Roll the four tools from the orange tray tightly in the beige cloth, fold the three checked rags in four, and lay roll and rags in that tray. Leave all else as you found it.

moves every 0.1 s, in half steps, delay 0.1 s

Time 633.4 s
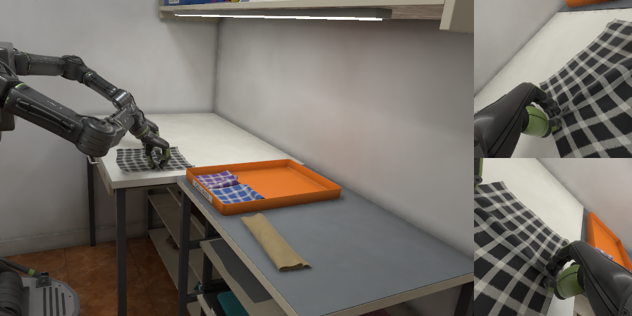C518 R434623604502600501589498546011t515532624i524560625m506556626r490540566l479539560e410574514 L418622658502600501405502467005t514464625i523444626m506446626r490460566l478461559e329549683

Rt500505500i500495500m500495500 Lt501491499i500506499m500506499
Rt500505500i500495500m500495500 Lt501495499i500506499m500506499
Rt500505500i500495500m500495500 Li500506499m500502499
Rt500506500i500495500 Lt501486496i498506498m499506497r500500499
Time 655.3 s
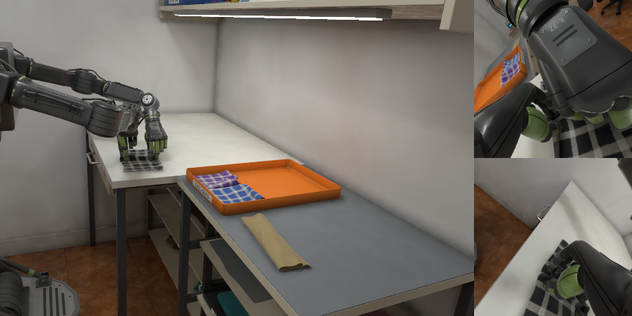C518 R399622619503600503457499590013t514528625i521556625m504557625r490540566l478539559e413563522 L427621624501600498457502590012t516470624i521443625m504444625r490460566l479461560e348561665

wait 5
Rt501508499i503496500m503496500 Lt499493499i503504500m502504500
hold
Rt501508499i502496500m502496500 Lt499493499i502505500m502504500
Rt501507500i500495500m500495500 Lt500494500i500505500m501505500
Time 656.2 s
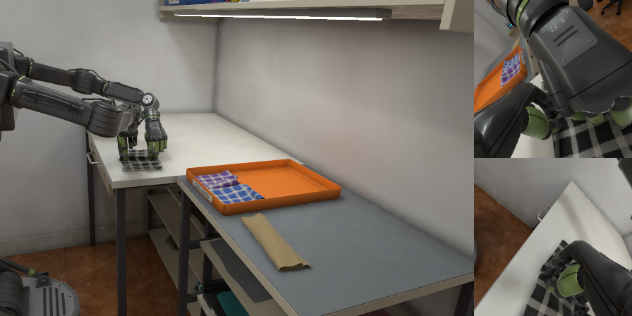C518 R399622620503600503457499590005t514533625i524553625m507553625r490540566l478539559e413563522 L427621624501600498457502590005t515466625i524447626m506446625r490460566l479461560e348561665

Rt501501499i500495499m500495500 Lt500494500i500505500m500505500
Ri500494499m500495500 Lt500498500i500506499m500506500
Rt501507498i500497499m500498499 Lt500493498i499504499m500503499
Rt502516496i499496498m499496497r500500498l501500499 Lt500484495i497508497m499507496r500500498l500500498
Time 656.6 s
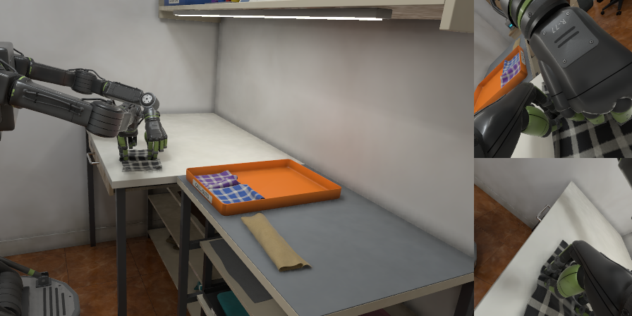C518 R399622620503600503457498590002t514531625i524548625m507549626r490540566l478539559e413563522 L427621624501600498457502590003t516467626i525450626m506449627r490460566l479461560e348561665

Rt503523494i497493497m499493496r500500497l501500497 Lt501476492i496510496m499509494r500500497
Rt503525492i497491496m499491495 Lt502473490i496512495m499511494l501500497
Rm499491495r500500497 Lr500500497
Ri497490496r500500497l501500498 Lr500500497l501500498
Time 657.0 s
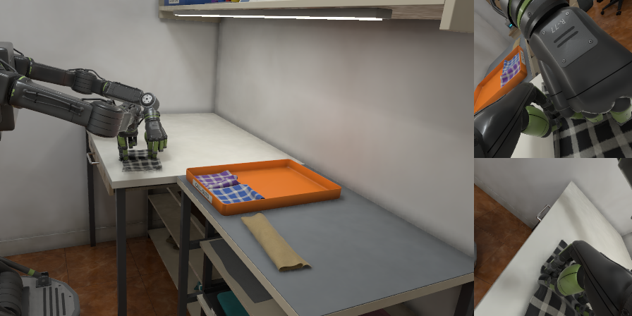C518 R399622620503600503457498590000t514535625i525549625m507551626r490540563l479539557e413563522 L427621624501600498457502590000t516466625i523451625m509450626r490460563l479461557e348561665

Rl501501498 Lr500500497l500500498
Rr500500497l500501498 Lr500500497l500500498
Rm499490494l500500498 Lr500500497l500500498
Rt504524491i496490496r500500497l500500498 Ll500499498
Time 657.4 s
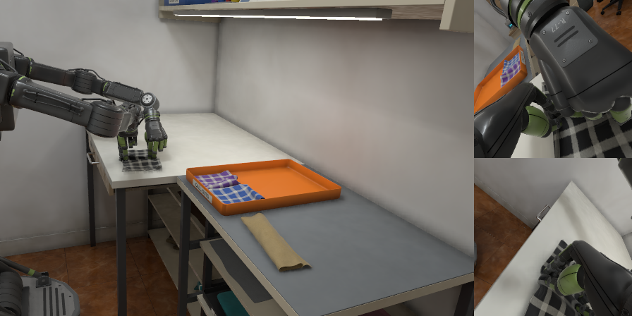C518 R399622619503600503457498590000t514535625i525549625m507551626r490540560l479540554e413563522 L427621624501600498457502590000t516466625i523451625m508450626r490460560l479461555e348561665

Rm498489495l500501498 Lr500499497l500499498
Rr500501498l500501498 Ll500499498
hold
Rl500501499 Lr499499499l500499499
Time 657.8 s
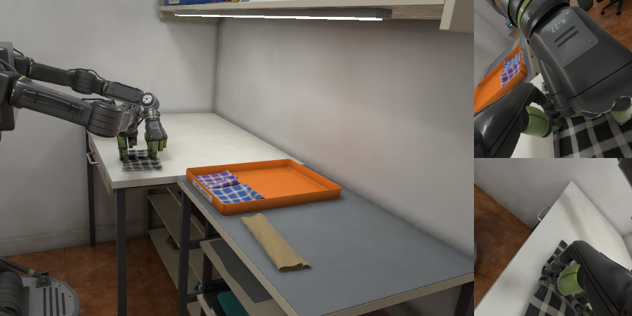C518 R399622620503600503457498590000t513535625i524548625m506550626r491541557l479541552e413563522 L427621624501600498457502590000t516466625i523451625m508450626r491459557l479459552e348561665

Rr499501499
Lr499498499l500499499
Rr499501499
Rr500502499
hold
R498506498 L496502499
R499504496 L496498499
R499498496 L496494499
R499494496 L496490501
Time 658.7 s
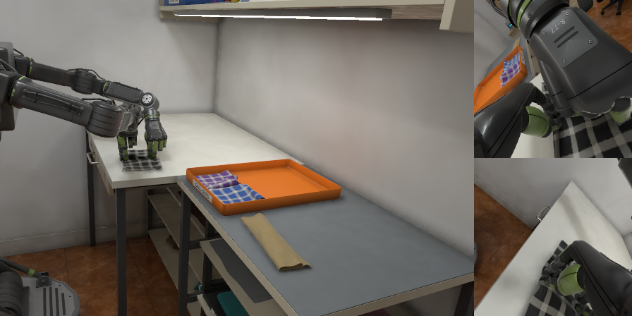C518 R399622619503600503457499590000t513535625i524548625m506550626r490543556l478542551e413563522 L427621624501600498457502590000t516466625i523451625m508450626r490457556l478458551e348561665

R499488496 L496486501
R499482496m499489494 L493482503
R499478496 L493476505
R501474496 L492474507
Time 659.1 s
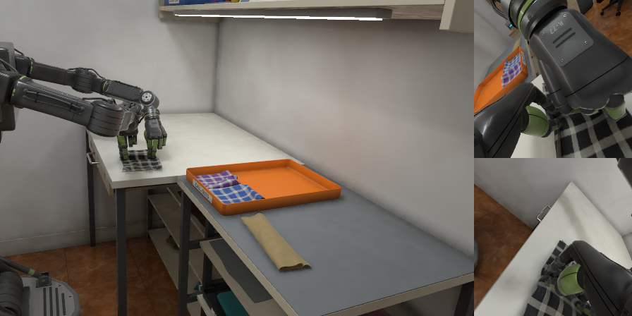C518 R399620619503600503457499590000t513535625i523547625m506551626r490543556l478542551e414562521 L427619625500600498458502591000t516465625i523451625m508450626r490457556l478458551e347559667

R501470494 L494472507e498480508
R501472494t504525491 L494472507
R501480494 L495478505
R501486496 L495486503
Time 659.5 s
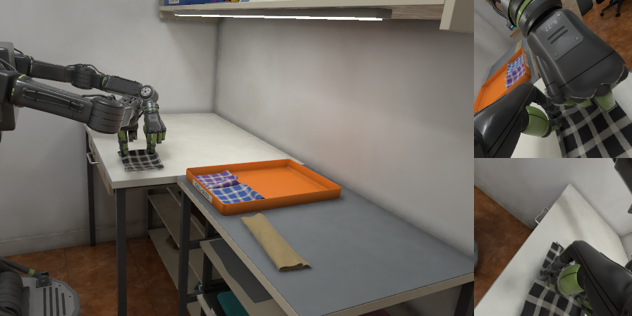C518 R400614618503600503457499590000t513535625i523547625m507551626r490543556l478542551e415559520 L425613627501600498458502591000t516465625i523451625m508450626r490457556l478458551e346555669

R498492498
Ri497491496
R498498498
hold
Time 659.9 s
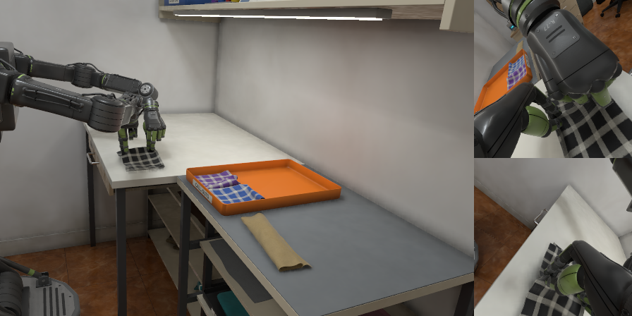C518 R400613618503600503457499590000t513535625i524548625m507551626r490543556l478542551e415559520 L425612627501600498457502590000t516465625i523451625m508450626r490457556l478458551e346555669

hold
hold
R498490500 L498488498
R500478500 L498476498
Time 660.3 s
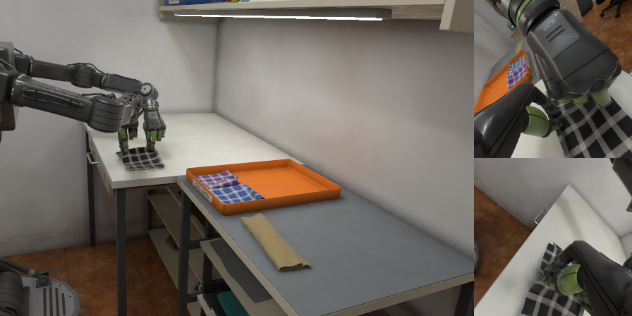C518 R400613617503600503457499590000t513536625i524548625m507551626r490543556l478542551e415559520 L425612627500600498458502591000t516465625i523451625m508450626r490457556l478458551e346555669

R500460498 L500460498
R502446498 L502448498
R505434497e507464497 L507436497
R507430497e506462499 L511428498
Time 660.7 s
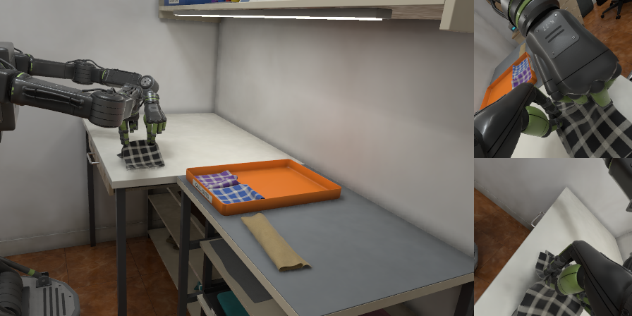C518 R401604617503600503457499590000t513536625i524548625m507551626r490543556l478542551e416555520 L426603627501600498458502591000t516465625i523451625m508450626r490457556l478458551e346552670

R513422497e505462497 L515422495
R515420495e504462501 L516422493
R517422496e503462503 L518424494
R515430495e502468500 L515430495502500500500e521464480
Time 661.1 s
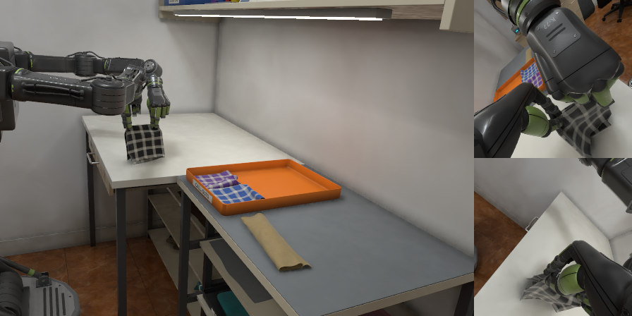C518 R404586617503600503457499590000t513536625i524548625m507551626r490543556l478542551e417545519 L430585626501600498458502591000t516465625i523451625m508450626r490457556l478458551e350542667

R511444496 L511444496e514468483
R507462497 L507462497
L502486498
R498494498
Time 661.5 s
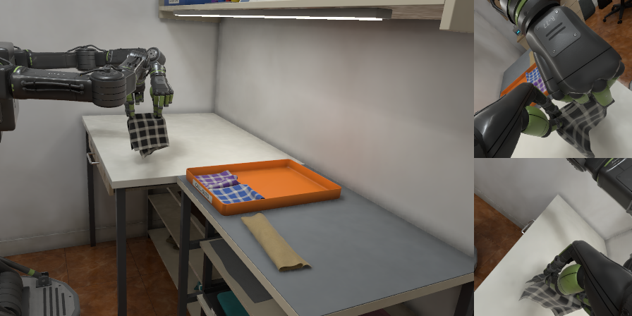C518 R407578616503600503457499590000t513536625i524548625m507551626r490543556l478542551e417541519 L432577625500600498458502591000t516465625i523451625m508450626r490457556l478458551e352537665

hold
R498498500
R498498500502500500500
hold
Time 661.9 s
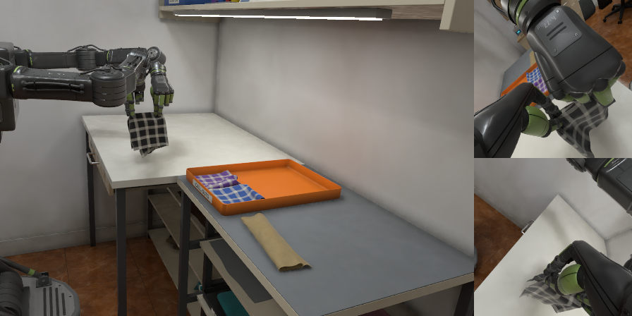C518 R406578616503600503457499590000t513536625i524548625m507551626r490543556l478542551e417541519 L432577625500600498458502591000t516465625i523451625m508450626r490457556l478458551e352537665

hold
hold
hold
hold
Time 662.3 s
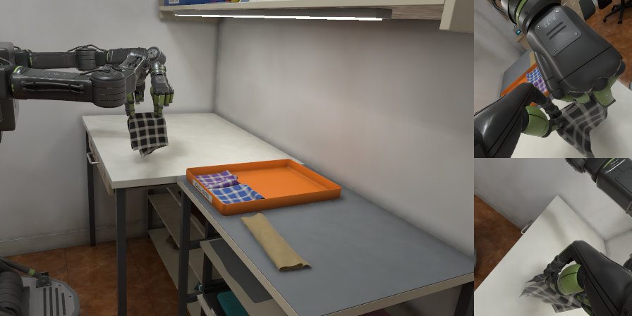C518 R406578616503600503457498590000t513536625i524548625m507551626r490543556l478542551e417541519 L432577625500600498458502591000t516465625i523451625m508450626r490457556l478458551e352537665

hold
hold
hold
hold
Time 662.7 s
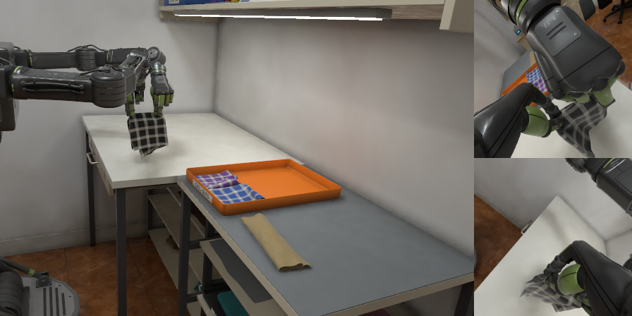C518 R406578616503600503457498590000t513536625i524548625m507551626r490543556l478542551e417541519 L432577625500600498458502591000t516465625i523451625m508450626r490457556l478458551e352538665

hold
hold
hold
hold
R498500500501500496500 L497494497501500494500
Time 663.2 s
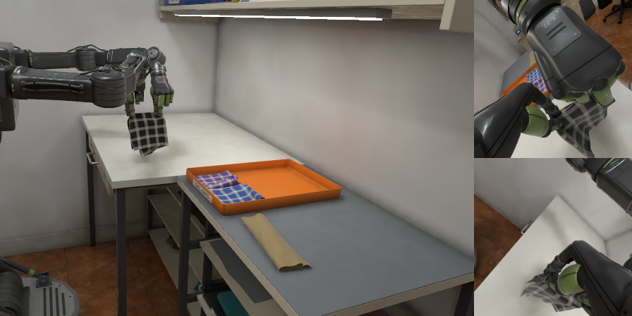C518 R406578616503600503457498590000t513536625i524548625m507551626r490543556l478542551e417541519 L432577625500600498458502591000t516465625i523451625m508450626r490457556l478458551e352538665

R500504500504500491500 L497492497504500489500
R500508500508500481500 L494490499508500481500
R500512498512500474500 L492488498511500476500
R500514498515500470500 L492486498515500470500
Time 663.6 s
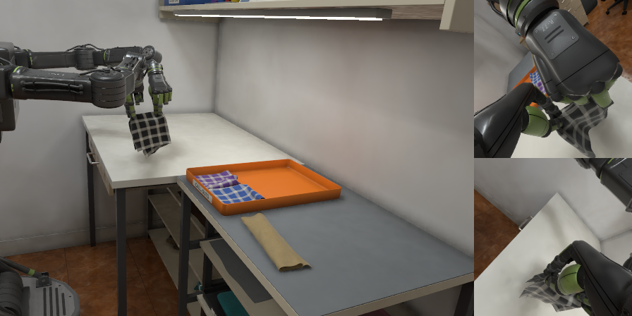C518 R407580616515598509457499590000t512537625i524548625m507551626r490543556l478542551e417541516 L432576625513599504458502591000t516465625i523451625m508450626r490457556l478458551e348537669

R502518500515500468500 L493486496515500468500
R502518500515500468500 L493486496513500468500e472488525
R502518500515500468500 L495486497513500468500
R506518501515500468500 L495488497515500468500
